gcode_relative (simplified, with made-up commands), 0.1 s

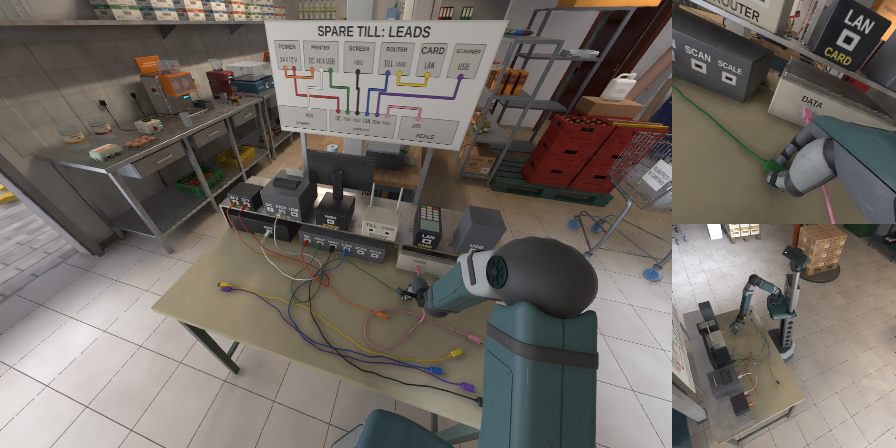R 523 234 15, 0 30 -95, 100 3 0, 5, tips 16 32 125, 16 58 126, 7 44 68. Base. Head 32 42. Camera 10 217 766, 63 40 -67, 54 -84 0

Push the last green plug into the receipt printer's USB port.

G91 G1 X0.6 Y1.2 Z0.1 A-2.8 B-0.5 C3.4 S0.0
M100 (thumb) -1.2 -1.0 0.1
M100 (middle) 0.0 0.1 -1.7
